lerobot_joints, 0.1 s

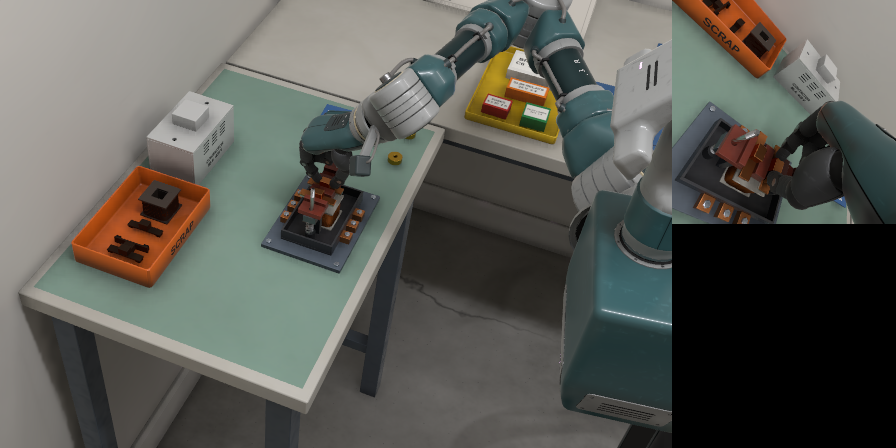R joints 117 64 -108 132 64 -88 75, 463 -221 95, -2 -18 -98, 98 -19 2, 5, tips 15 33 124, 16 61 125, 6 45 65, -10 42 58, -21 41 53. Torso joints 527. Base. Camera 294 740 977, 11 -70 -71, -97 -22 7
{"j1.pos": 117.4, "j2.pos": 64.0, "j3.pos": -107.7, "j4.pos": 132.0, "j5.pos": 64.1, "j6.pos": -88.0, "j7.pos": 75.2, "grip.pos": 5, "thumb_x.pos": 15.2, "thumb_y.pos": 33.2, "thumb_z.pos": 124.0, "index_x.pos": 15.8, "index_y.pos": 61.1, "index_z.pos": 125.5, "middle_x.pos": 6.4, "middle_y.pos": 44.6, "middle_z.pos": 65.4, "ring_x.pos": -10.0, "ring_y.pos": 42.1, "ring_z.pos": 58.3, "little_x.pos": -21.3, "little_y.pos": 40.6, "little_z.pos": 53.2, "t1.pos": 526.8, "forward.pos": 0.0, "left.pos": 0.0, "turn_left.pos": 0.0}

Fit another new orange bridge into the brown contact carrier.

{"j1.pos": 117.4, "j2.pos": 64.1, "j3.pos": -107.8, "j4.pos": 132.0, "j5.pos": 64.1, "j6.pos": -88.0, "j7.pos": 75.1, "grip.pos": 9, "thumb_x.pos": 15.4, "thumb_y.pos": 30.5, "thumb_z.pos": 124.1, "index_x.pos": 15.7, "index_y.pos": 64.8, "index_z.pos": 125.7, "middle_x.pos": 6.3, "middle_y.pos": 44.0, "middle_z.pos": 64.8, "ring_x.pos": -10.1, "ring_y.pos": 42.1, "ring_z.pos": 58.2, "little_x.pos": -20.8, "little_y.pos": 40.6, "little_z.pos": 53.4, "t1.pos": 526.7, "forward.pos": 0.0, "left.pos": 0.0, "turn_left.pos": 0.0}
